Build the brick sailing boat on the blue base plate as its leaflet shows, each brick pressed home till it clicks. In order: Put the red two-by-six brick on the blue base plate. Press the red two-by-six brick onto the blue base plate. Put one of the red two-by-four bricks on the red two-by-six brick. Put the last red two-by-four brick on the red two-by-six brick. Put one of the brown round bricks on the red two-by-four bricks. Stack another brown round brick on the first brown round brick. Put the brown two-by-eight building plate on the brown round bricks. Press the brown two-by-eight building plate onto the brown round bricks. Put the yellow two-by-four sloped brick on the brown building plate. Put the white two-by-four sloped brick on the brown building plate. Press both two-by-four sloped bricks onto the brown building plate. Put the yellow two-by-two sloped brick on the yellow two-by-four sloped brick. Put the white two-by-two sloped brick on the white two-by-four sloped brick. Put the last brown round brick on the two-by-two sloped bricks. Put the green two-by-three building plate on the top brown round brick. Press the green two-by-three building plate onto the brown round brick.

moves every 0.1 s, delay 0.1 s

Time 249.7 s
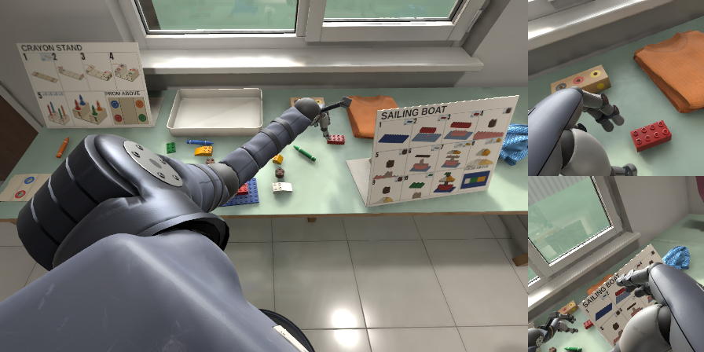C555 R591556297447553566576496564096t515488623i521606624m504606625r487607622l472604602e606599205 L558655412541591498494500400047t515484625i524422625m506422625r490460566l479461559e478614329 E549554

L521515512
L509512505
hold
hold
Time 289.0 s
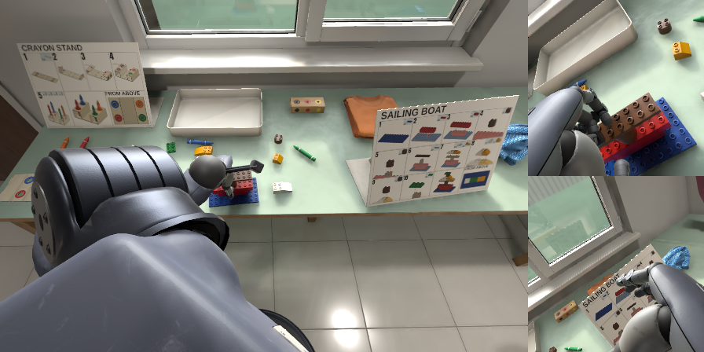C555 R591556297447553566576496564096t515488623i521606624m504606625r487607622l472604602e606599205 L474652351508600500512499401027t516483607i516424608m506456574r490460566l478461560e421621266 E549554

L500475499
L501472499
L500475500e498499515
L500481501e497499512
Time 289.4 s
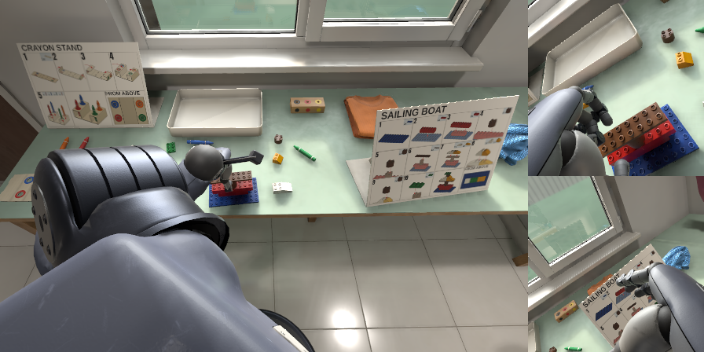C555 R591556297447553566576496564096t515488623i521606624m504606625r487607622l472604602e606599205 L474641351508600500512499401027t516483607i516424608m506456574r490460566l478461560e420621271 E549554

L500490501e499500507
hold
L500500499
hold
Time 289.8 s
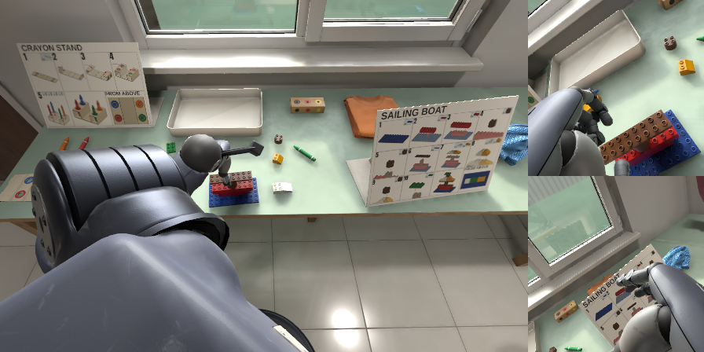C555 R591556297447553566576496564096t515488623i521606624m504606625r487607622l472604602e606599205 L474638351508600500512499401027t516483607i516424608m506456574r490460566l478461560e420621273 E549554

hold
Lt500502503i500497505m500500504
Lt501509512i501487514m499496522
Lt501519516i503478516m499473543
Lt497525512i505478510m500448544
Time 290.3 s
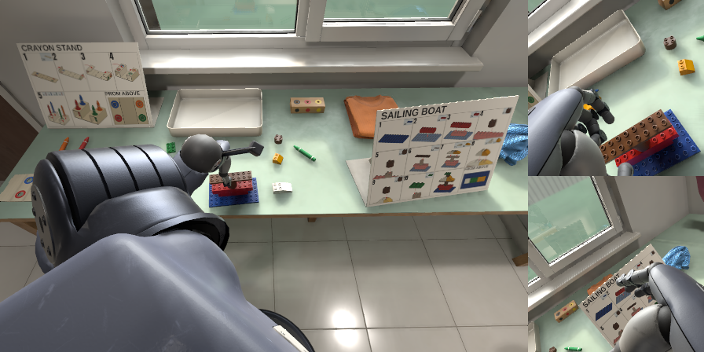C555 R591556297447553566576496564096t515488623i521606624m504606625r487607622l472604602e606599205 L474638351508600500512499401047t517492619i517409622m505451600r490460566l478461560e420621273 E549554

Lt499519505i505489503m501445526
Lt499510500i505496500m501467507
Lt500503499i503498499m501484499
hold
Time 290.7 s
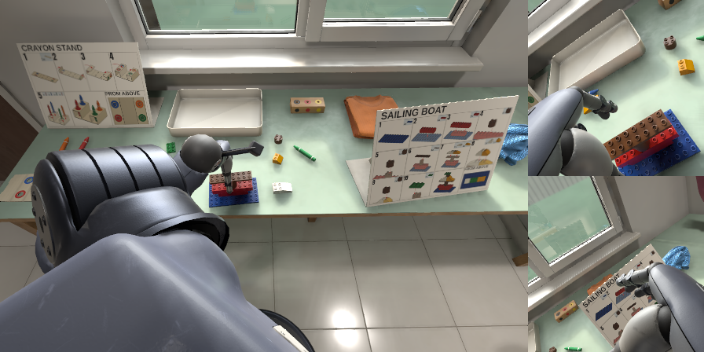C555 R591556297447553566576496564096t515488623i521606624m504606625r487607622l472604602e606599205 L474638351508600500512499401096t516511623i523398626m506397626r490460566l478461560e420621273 E549554

L499501502t499498501i501498500m500499500
L493503512m500502500
L486507524501502499500t500496501i500502500m500505500
L479511535503503499500t500493501i500501500m500502500
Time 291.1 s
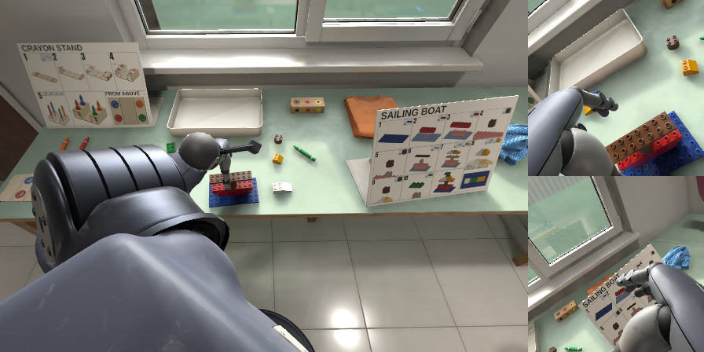C555 R591556297447553566576496564096t515488623i521606624m504606625r487607622l472604602e606599205 L471640356508600500511499401096t515509624i524398625m506397625r490460566l478461560e419620275 E549554

L474513543503504499500t500486503i499505502m500505501r500499498l501500498
L473513546503504500500t500497501i500502500m500501500r500500501l501500500e487490519
L473513547503505500500t500493502i500506501m500506500r500500499l500500499
L473514547501505499500t500506498i500500499m500502499r500500501l500500501
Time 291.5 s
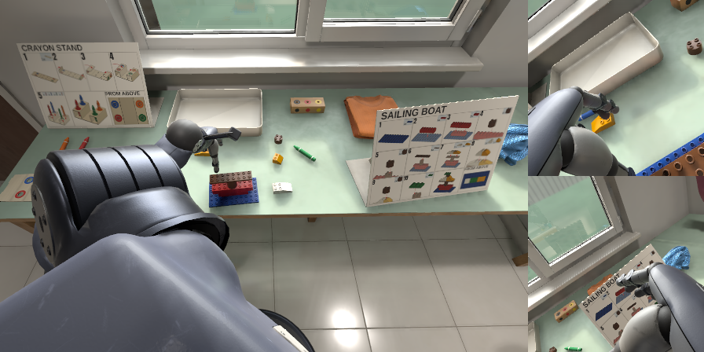C555 R591556297447553566576496564096t515488623i521606624m504606625r487607622l472604602e606599205 L460646374509600503504502400083t515500626i524403626m506401625r490460565l479461559e414616282 E549554

L473514547500504499500t500499498i500502499m500505500
L473516546499504499500t500499498i500502499m500505500r500500501
L475519543499504499500t500497499i500507500m500509500
L481520532499503500500t500490500i500512500m500512500
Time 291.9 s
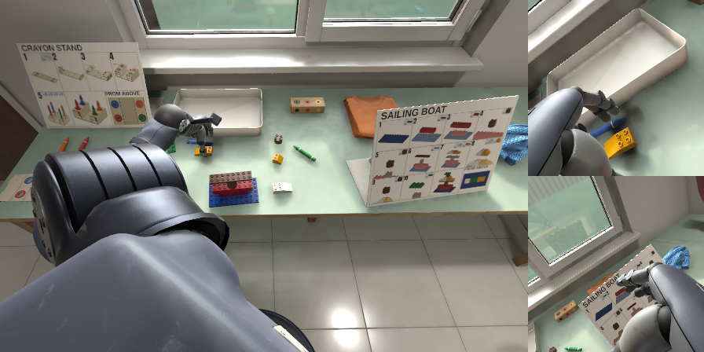C555 R591556297447553566576496564096t515488623i521606624m504606625r487607622l472604602e606599205 L449653394511599500498500400076t515499624i523407625m506409625r490460566l479461560e412612295 E549554

L489520519t500488500i500512500m500512500
L495513508t500489500i500511500m500505500
L499505502t500497500i500505500m500505500
Lt500497500i500503500
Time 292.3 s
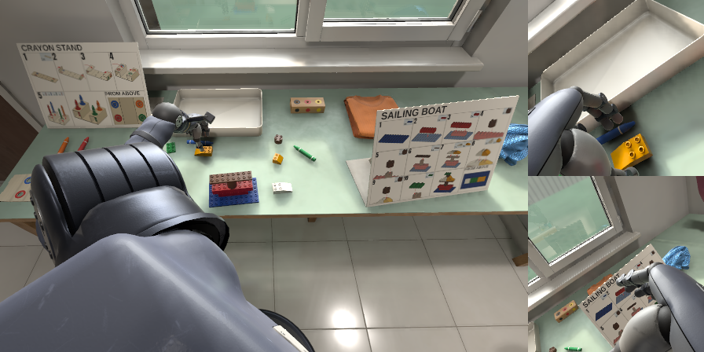C555 R591556297447553566576496564096t515488623i521606624m504606625r487607622l472604602e606599205 L446658399510599499497500400052t515487625i523420625m506419625r490460566l479461560e413611299 E549554

Lt500497500i500502500
L500501500t500498500i500503500m500502500
L501508502t500496500m500503500
L501516503t501488498i500507499m500507498r500500498l500500498
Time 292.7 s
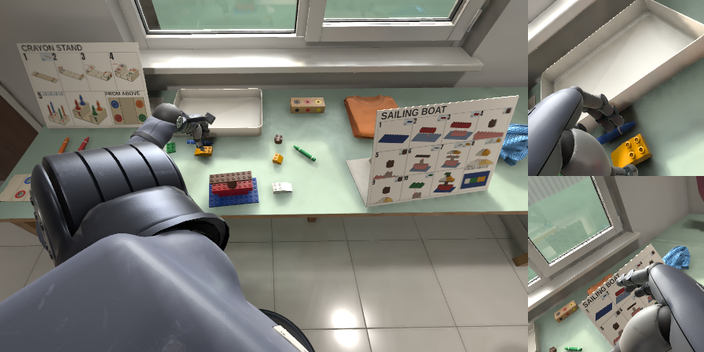C555 R591556297447553566576496564096t515488623i521606624m504606625r487607622l472604602e606599205 L446661399510599499497500400044t515483625i523424625m506424625r490460566l479461560e413612299 E549554

L501524504t500497500i500502500m500502500r499500500l501500500
L501528504t500502500i500498500m500498500r500500501l500500501
L501525503l500500501
L500519501i500498500
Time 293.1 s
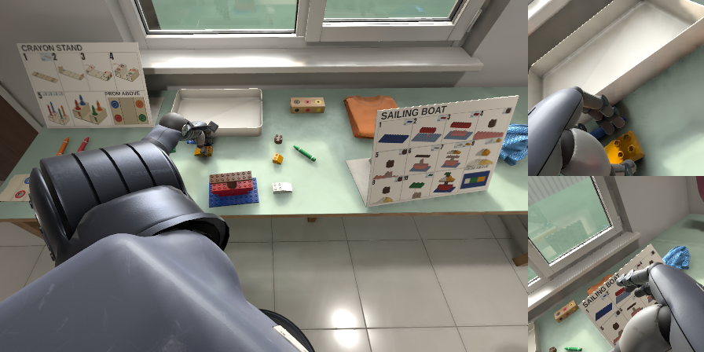C555 R591556297447553566576496564096t515488623i521606624m504606625r487607622l472604602e606599205 L446670401510599499497500400043t515482624i523424625m506424625r490460566l479461560e417614300 E549554

L500510500
hold
hold
Lt500498500i500502500m500502500
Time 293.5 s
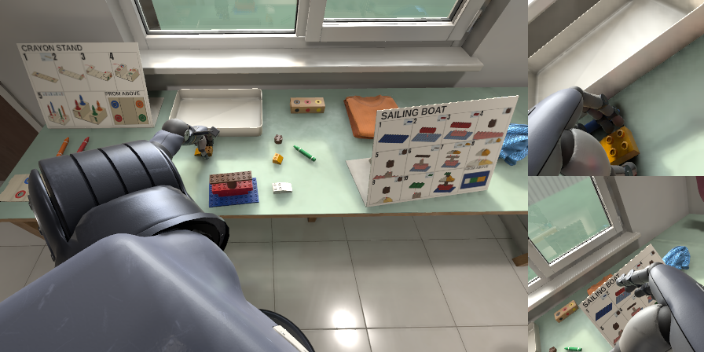C555 R591556297447553566576496564096t515488623i521606624m504606625r487607622l472604602e606599205 L446673401510599500497500400044t515483624i523423625m506423625r490460566l479461560e418615300 E549554

Lt500495500m500501500r500500499
Lt500489499i500505500m500504500r500500497l500500498
Lt501485497i500507499m500506499l501500497
Lt500499500i500503500m500503500r500500501l501500500
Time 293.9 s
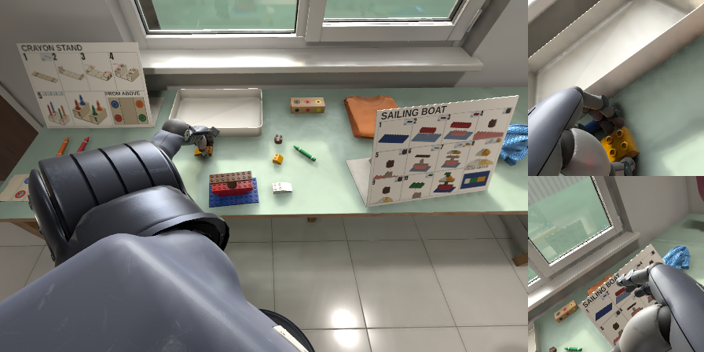C555 R591556297447553566576496564096t515488623i521606624m504606625r487607622l472604602e606599205 L446673401510599500497500400030t515473623i524428625m506427625r490460564l479461558e418615300 E549554

Lt500505501i500499500m500509501l500500502
Lt500498500i500503500m500501500l500500501
Lt501481495i499509498m500507497r500499498l500500498
Lt503468488i498516496m500511494r500500497
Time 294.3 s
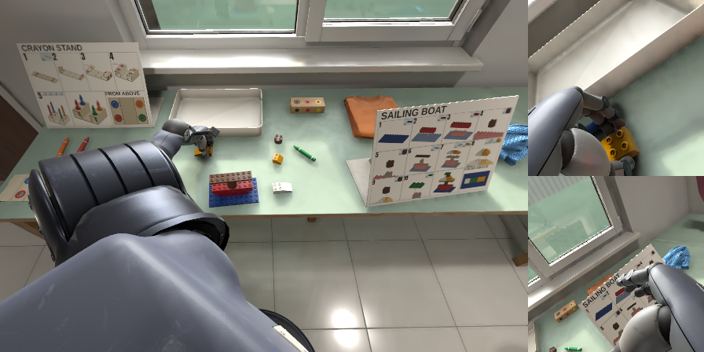C555 R591556297447553566576496564096t515488623i521606624m504606625r487607622l472604602e606599205 L446673401510599500497500400027t515472623i523430625m506430624r490459564l479461558e418615300 E549554

Lt503469488i498516495m499515494r500500497l501500497
Lt503469488i498518495m499517494r500500497
Lr500500497l501499498
Lm500516494r500500497l500500498
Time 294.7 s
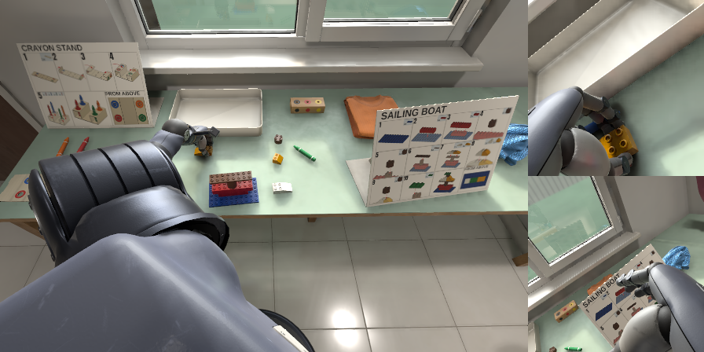C555 R591556297447553566576496564096t515488623i521606624m504606625r487607622l472604602e606599205 L446673401510599500497500400025t515472624i523431625m506432624r490460561l479460555e418615300 E549554

Lt504468487r500500497l500500498
hold
L500497500r500499497l500499498
L500486500
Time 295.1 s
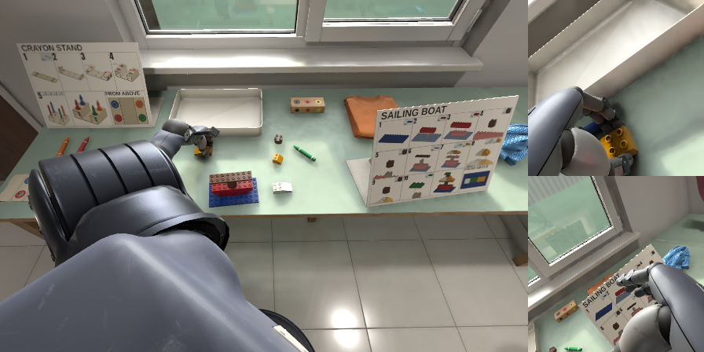C555 R591556297447553566576496564096t515488623i521606624m504606625r487607622l472604602e606599205 L446673401510599500497500400025t515472624i523431625m507432624r491460558l479460553e418615300 E549554

L500474500500503500500
L499469500501513500500r499499499l500499499
L499470500502523500500
L500472500502528500500
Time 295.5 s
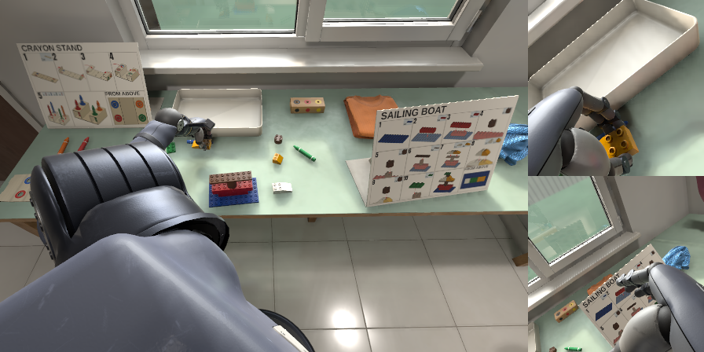C555 R591556297447553566576496565096t515488623i521606624m504606625r487607622l472604602e606599205 L446661401510600499479501402025t515472624i523431625m507432624r490458557l478459551e410608302 E549554

L501473499503529501500m499515494r500498499
L501475498503530501500
L503476496503530501500
L504477494503529502500
